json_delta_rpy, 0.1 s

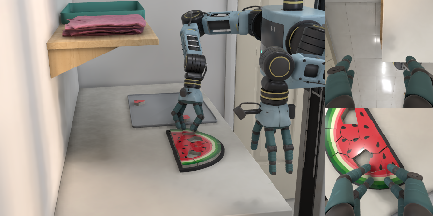R 386 -44 45, 17 29 -94, 86 -51 -1, 33, tips 19 -24 131, 19 25 131, -19 20 134, -19 -20 134. L 282 480 162, 0 0 -100, 0 -100 0, 112, tips 19 66 131, 19 -66 131, -19 -66 131, -19 66 131. Base. Camera 637 1388 602, -11 -94 -32, -99 12 -2

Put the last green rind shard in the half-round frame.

{"right": {"position": {"x": 0.4, "y": 0.1, "z": -0.4}, "middle": {"middle_x": 0.0, "middle_y": 2.6, "middle_z": 0.3}, "ring": {"ring_x": 0.0, "ring_y": -3.4, "ring_z": 1.0}}}
